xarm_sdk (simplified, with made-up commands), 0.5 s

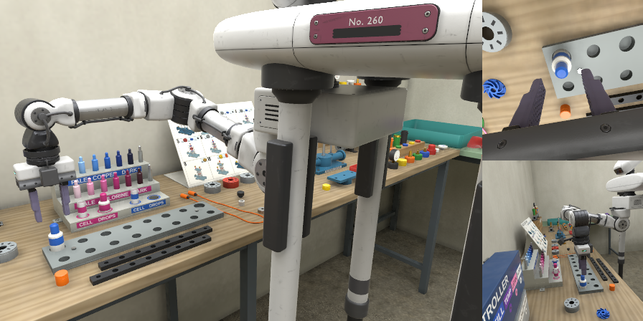R 626 348 957, 0 0 -100, -11 -99 0, 46. Base. Camera -190 576 1292, 67 -69 -28, -72 -69 0
arm.set_servo_cartesian([626.0, 347.6, 956.9, 179.8, 0.2, -6.5])
arm.set_gripper_position(358)
base.move(0.0, 0.0, 0.0)

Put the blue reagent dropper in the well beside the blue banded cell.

arm.set_servo_cartesian([626.7, 347.9, 912.5, 179.8, 0.2, -6.5])
base.move(-0.2, 0.1, 0.0)
